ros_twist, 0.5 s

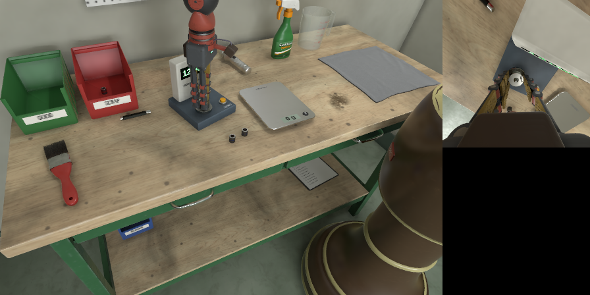R 768 100 69, -1 0 -100, 0 -100 0, 34. Camera 493 727 555, 23 -67 -71, -94 -35 3

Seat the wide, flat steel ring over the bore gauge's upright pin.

twist: {linear: {x: 0.000, y: 0.000, z: -0.007}, angular: {x: 0.00, y: 0.00, z: 0.00}}
gripper: {position: 0.023}
